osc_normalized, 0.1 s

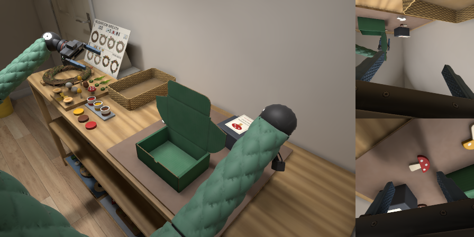R 690 -560 107, 18 27 -94, -90 43 -5, 80. L 722 254 231, 33 -89 -32, 93 26 24, 110. Base. Camera 152 -694 643, 64 49 -59, 60 -80 0

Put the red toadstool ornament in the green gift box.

[-0.002, 0.012, -0.027, 0.008, 0.022, 0.055, -0.45, -0.001, -0.003, 0.001, 0.000, 0.000, 0.000, -1.00, 0.000, 0.000, 0.000]
